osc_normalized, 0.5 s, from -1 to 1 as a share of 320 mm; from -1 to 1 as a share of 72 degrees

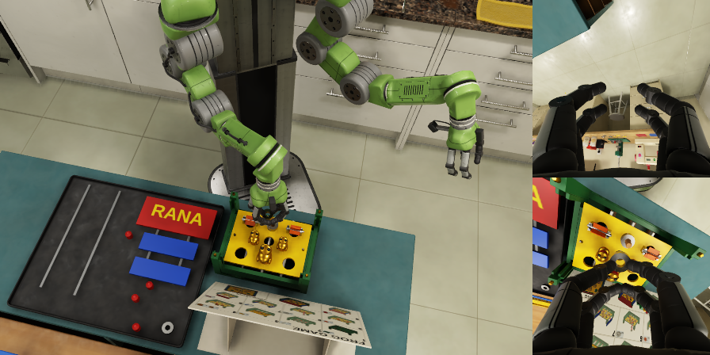R 434 -111 184, 14 -2 -99, 8 100 -1, 13, tips 19 -14 147, 18 15 147, -18 6 143, -18 -6 143. L 479 432 255, 37 22 -90, -60 80 -5, 43, tips 18 30 146, 18 -29 146, -18 -30 146, -18 29 146. Base. Camera 980 -286 1363, -49 15 -86, 30 96 0

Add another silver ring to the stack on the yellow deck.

[-0.008, 0.040, -0.116, -0.001, -0.004, 0.040, 1.00, 0.000, -0.018, 0.009, 0.000, 0.025, 0.013, 0.000, 0.023, 0.011, 0.000, -0.024, 0.012, 0.000, 0.000, 0.000, 0.000, 0.000, 0.000, 0.32, 0.000, 0.000, 0.000, 0.000, 0.000, 0.000, 0.000, 0.000, 0.000, 0.000, 0.000, 0.000, 0.000, 0.000, 0.000]
